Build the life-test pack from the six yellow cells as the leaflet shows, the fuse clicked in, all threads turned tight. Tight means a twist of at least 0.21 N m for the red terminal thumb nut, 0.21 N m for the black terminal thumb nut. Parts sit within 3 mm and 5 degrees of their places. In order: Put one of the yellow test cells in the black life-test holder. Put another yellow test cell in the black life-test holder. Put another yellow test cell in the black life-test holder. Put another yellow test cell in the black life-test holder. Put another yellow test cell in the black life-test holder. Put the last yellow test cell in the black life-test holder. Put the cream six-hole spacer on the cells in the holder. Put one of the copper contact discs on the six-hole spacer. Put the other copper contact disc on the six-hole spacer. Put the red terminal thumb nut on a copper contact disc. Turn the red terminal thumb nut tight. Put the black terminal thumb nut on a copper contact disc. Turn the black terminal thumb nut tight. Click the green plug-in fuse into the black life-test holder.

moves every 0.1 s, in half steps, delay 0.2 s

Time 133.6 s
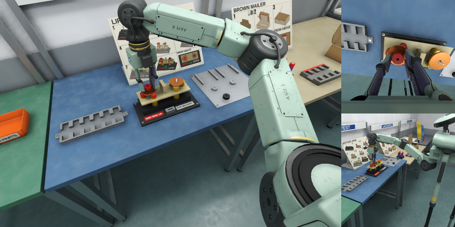C548 R471600377500600500579500561034e556562357

R500502500500388500500e503492496
R500500500500388500500
R500498500500386500500
R500500500500388500500e502494499
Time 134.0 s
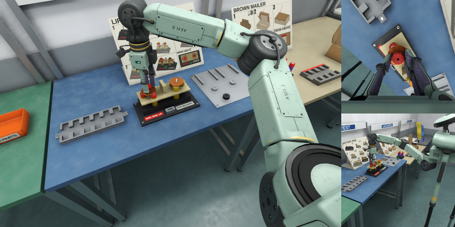C548 R471600377500600500508500600034e556562357

R500500500500388500500
R500498500500388500500
R498502501498390501500e501510502
R500502500500390500500e504488496
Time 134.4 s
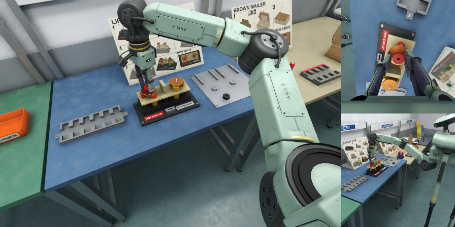C548 R471600377500600500439500579034e556562357

R502500499500390500500
R500498500500386500500
R498500501500388500500e501494497
R500500500501386502500
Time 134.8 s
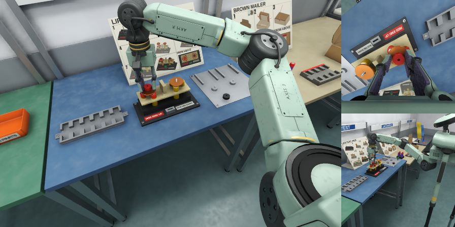C548 R471600377500600500400500497034e556562357

R502498499501386502500e503502501
R500502500500396500500
R498502501500434500500
R500500500500476500500
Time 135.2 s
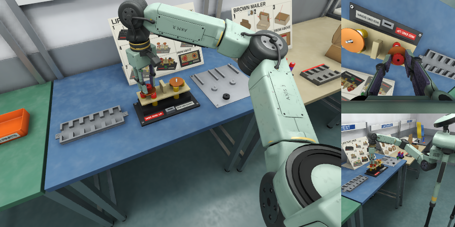C548 R471599377499600500427499431034e556563357

hold
R500500500500500500486
hold
hold
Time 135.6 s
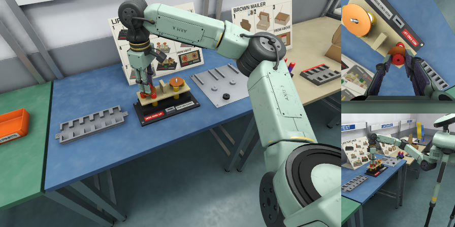C548 R471600377499600500460500408034e556564357

hold
hold
hold
R500500500500500500490
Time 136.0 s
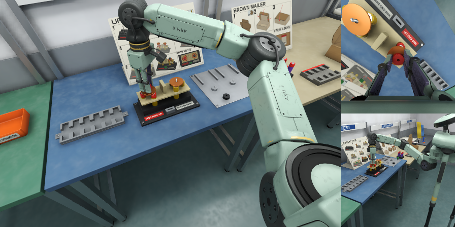C548 R471600377499600500460500408028e556564357

hold
R500500500500508500500
R500500500500546500500
R500500500500588500500
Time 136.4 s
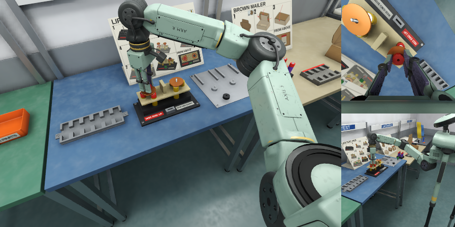C548 R471600377499600500460500408027e556564357

R500500500500608500500
R500500500500612500500
R500500500499612498500
R500500500499614498500
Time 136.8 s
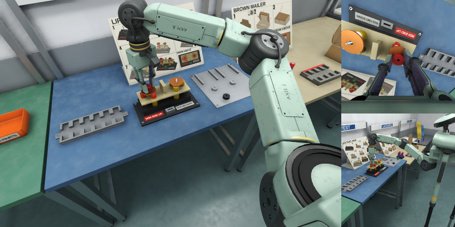C548 R471600377499600500425500434027e556561357

R501500502500614500500
R501500502500612500500
R501500502500612500500
R501500502499612498500
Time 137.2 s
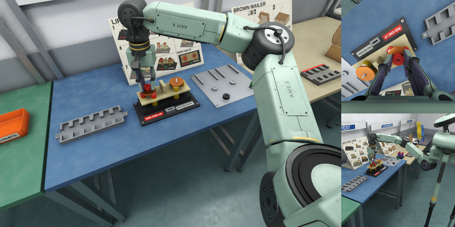C548 R470600377499600500403499522027e557556355

R501500502499614498500e498492496
R503500501499614498500
R503500501499612498500e500500500
R503500501499614498500e499506503
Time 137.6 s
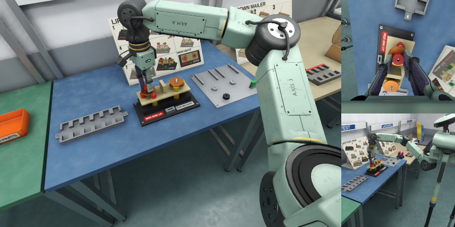C548 R470600377499600500451500587027e557552353

R503500501499612498500
R503500501499614498500e496504502
R504500500497610499500
R504500500497612499500e501504502
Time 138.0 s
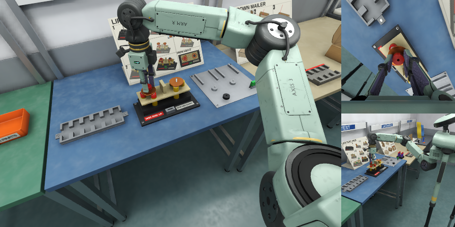C548 R470600377499600500522500598027e557552353

R504500500499612498500e501504502
R504500498499612498500e500500500
R504500498497614499500e501506502
R504500498497610499500
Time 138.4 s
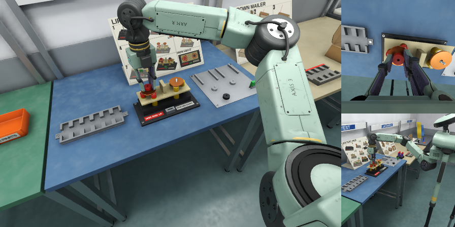C548 R470600377499600500587500550027e557552353

R504498498499612498500e500500500
R504498498499612498500e501504502
R502498499499614498500
R502498499499614498500e499486494
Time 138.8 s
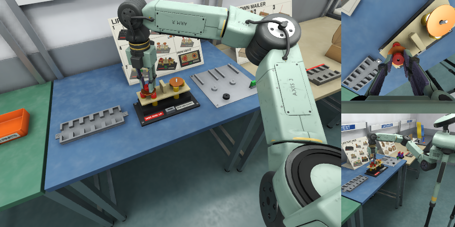C548 R470600377499600500591501459027e557552353

R502498499500614500500e500500500
R502498499498604501500
R502498499498566501500
R502498499499526498500
